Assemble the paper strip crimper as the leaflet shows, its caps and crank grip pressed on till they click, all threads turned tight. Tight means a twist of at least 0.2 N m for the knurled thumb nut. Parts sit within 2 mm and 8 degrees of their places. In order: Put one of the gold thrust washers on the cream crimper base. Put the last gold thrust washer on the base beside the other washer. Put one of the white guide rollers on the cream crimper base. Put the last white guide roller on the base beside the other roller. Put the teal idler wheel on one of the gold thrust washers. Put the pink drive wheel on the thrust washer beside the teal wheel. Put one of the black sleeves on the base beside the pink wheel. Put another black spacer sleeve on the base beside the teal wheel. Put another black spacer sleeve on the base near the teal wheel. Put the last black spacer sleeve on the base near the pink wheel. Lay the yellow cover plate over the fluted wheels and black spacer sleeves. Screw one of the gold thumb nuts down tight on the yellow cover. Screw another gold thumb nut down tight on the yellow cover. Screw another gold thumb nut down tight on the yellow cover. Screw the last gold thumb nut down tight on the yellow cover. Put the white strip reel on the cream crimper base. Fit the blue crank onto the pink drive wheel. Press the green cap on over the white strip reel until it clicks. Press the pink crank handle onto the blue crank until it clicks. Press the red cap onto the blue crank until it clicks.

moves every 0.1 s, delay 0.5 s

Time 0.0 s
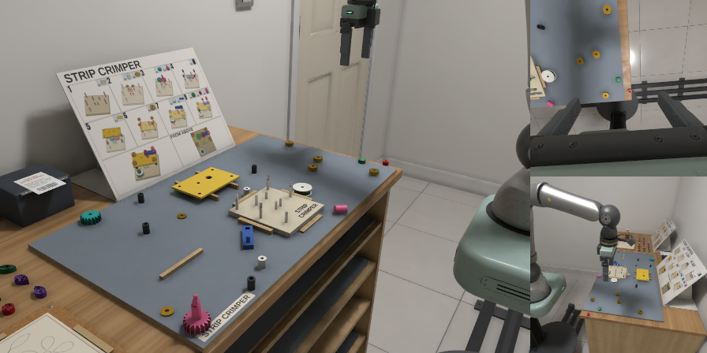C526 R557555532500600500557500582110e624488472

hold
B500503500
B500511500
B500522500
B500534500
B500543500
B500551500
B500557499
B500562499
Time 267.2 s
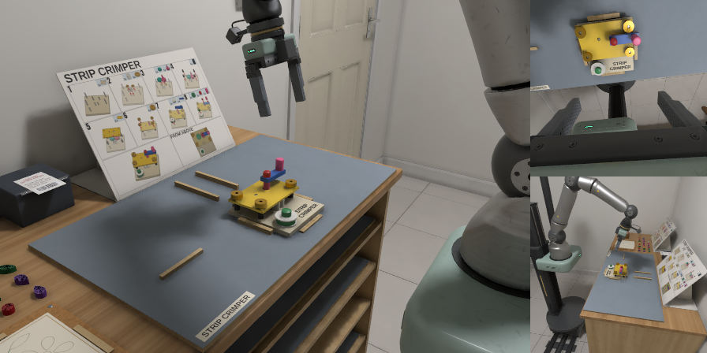C526 R511565461525596484559498581110e559475415

R487541509506499509460
R487547509507499511460
R489547507507499511468
R493540505506499509500
R495530503504499507500
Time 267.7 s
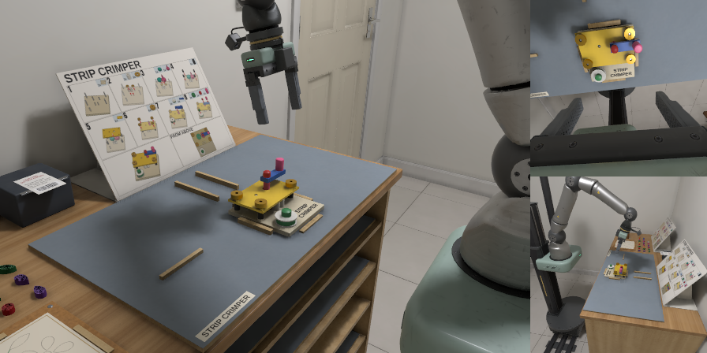C526 R509569462522597486559498581104e558476415

R497518501503499505500
R499509500
R500503500
hold
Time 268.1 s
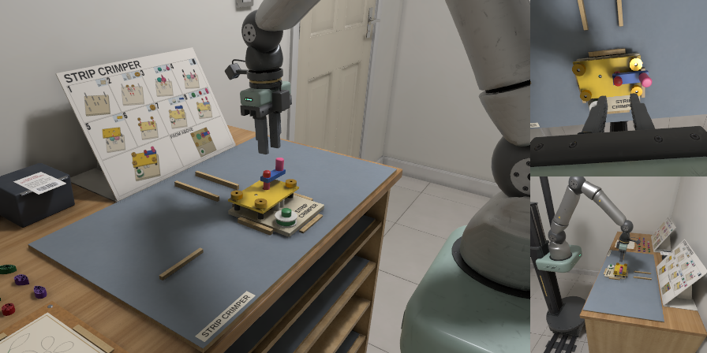C526 R504590466506600496558499582032e555478418

R500500500
hold
R500501500
R500506500
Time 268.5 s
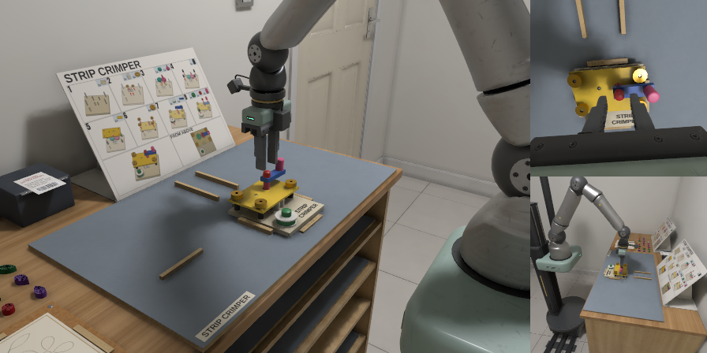C526 R503597466500600500557500582032e553480420

R500510500
R500511500
R500510500
R500506500
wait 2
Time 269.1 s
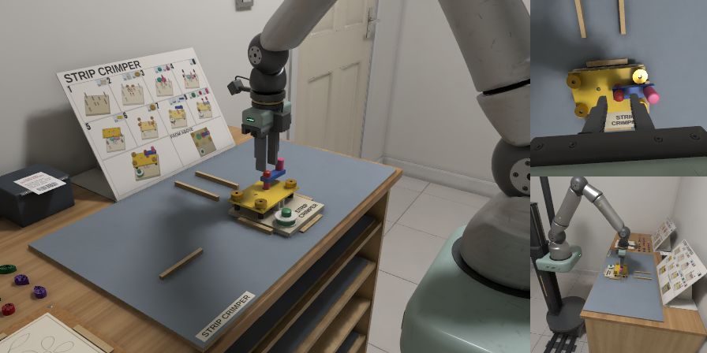C526 R503598466500600500557500582032e553480421

R500500500500500501468
hold
hold
hold
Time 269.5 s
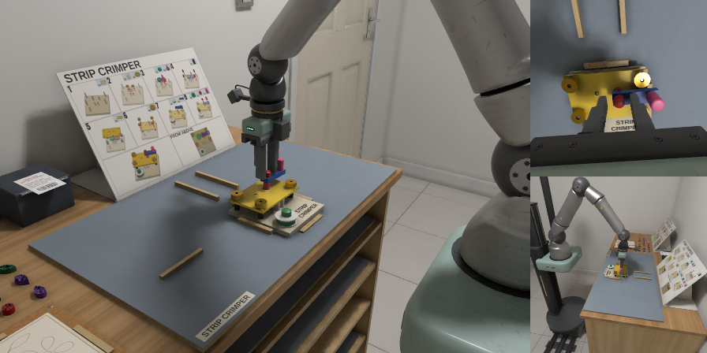C526 R503602466500600500557500582032e551482422

hold
hold
hold
hold
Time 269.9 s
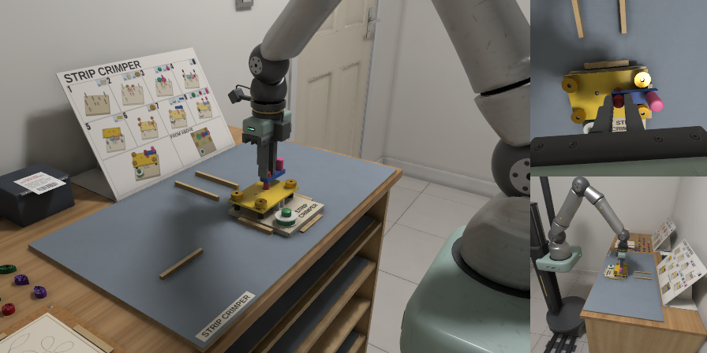C526 R503603466499600500557500582015e552482422

R500500500501500499500
R500500501502500498500
R500500501502500498500
R501500501502500499500
R501500501501500500500
R501500501500500500500
R500500501499500500500
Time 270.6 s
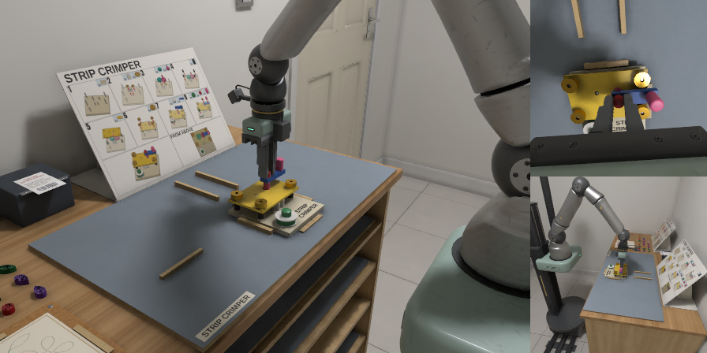C526 R503603466500600501557499582015e551482422

hold
hold
hold
R501500500501500500510
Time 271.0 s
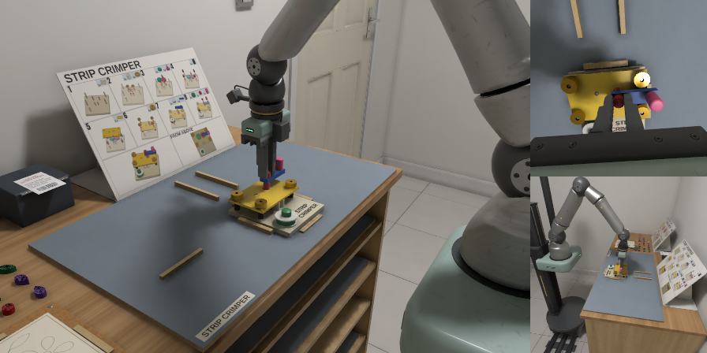C526 R503603466501600502557498582015e551482421

R501500500501500500509
R500500500
hold
R500498500
R500495500
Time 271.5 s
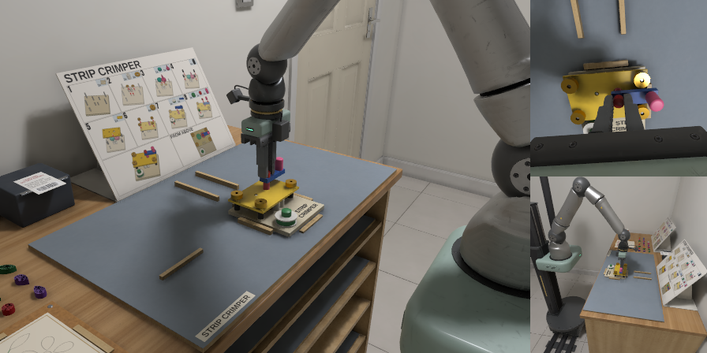C526 R503603467501600501557499582015e551482422

R500489500
R500479500
R501468499500500500540
R503459498500500500540
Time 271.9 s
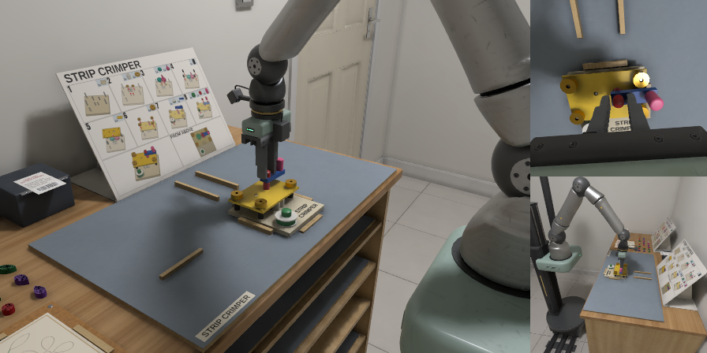C526 R503603467501600502557498582024e551482421

R506454495499500500540
R510453493499500500540
R512457491500500500540
R513465491500500499540
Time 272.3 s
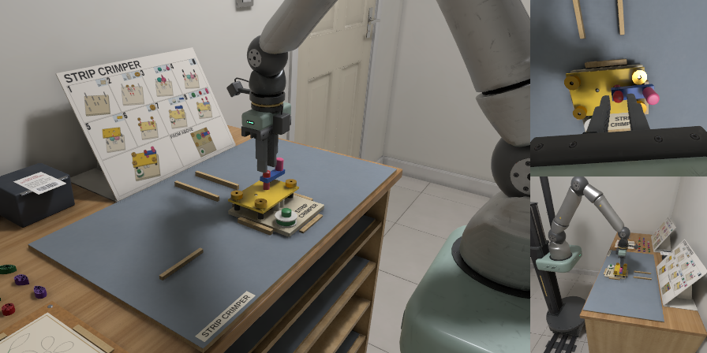C526 R503597467501600502557498582024e553480419

R511476492500500499540
R507487495500500500537
R504493497
R503496499
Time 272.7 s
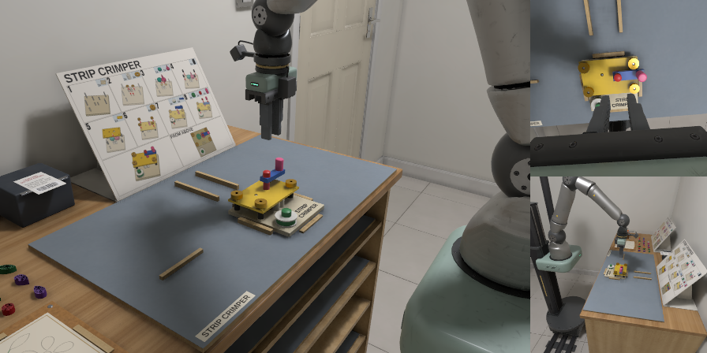C526 R505578465500600501557499582033e563473412

R502498499
hold
hold
hold
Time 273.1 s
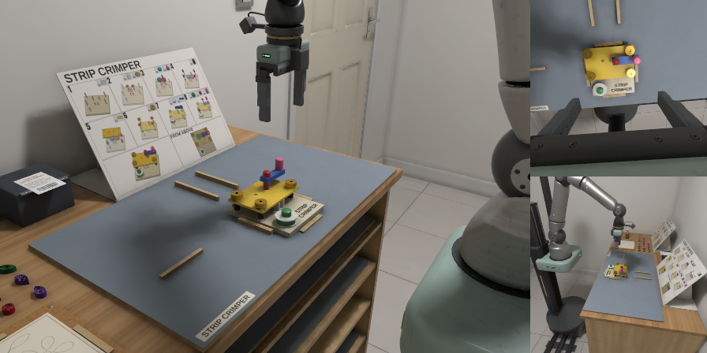C526 R510566461501600502557498582110e571469406

hold
hold
hold
hold
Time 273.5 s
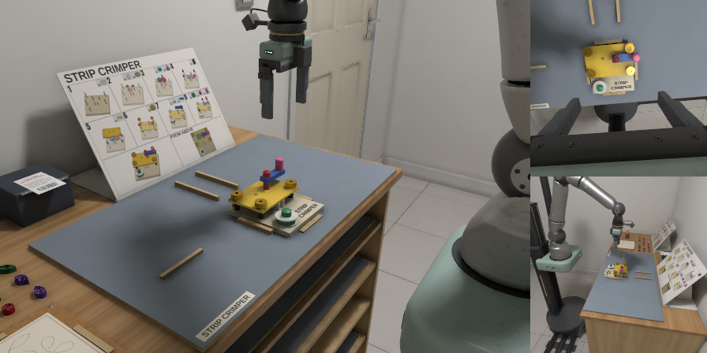C526 R511565461501600502557498582110e572469405

hold
hold
hold
hold
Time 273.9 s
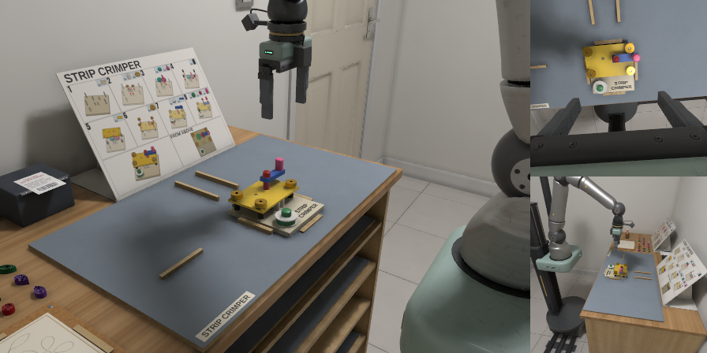C526 R511565461501600502557498582110e572469405

hold
hold
hold
hold
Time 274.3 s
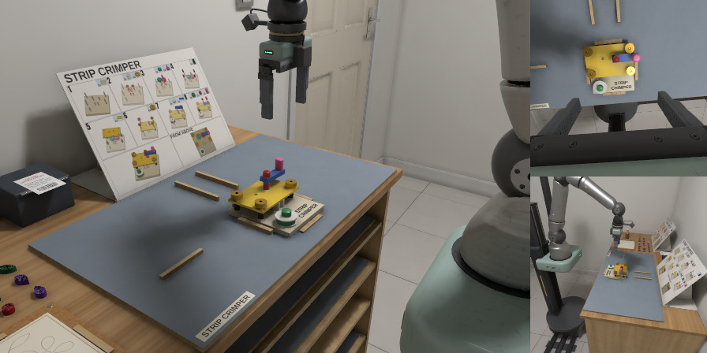C526 R511565461501600502557498582110e572469405

done
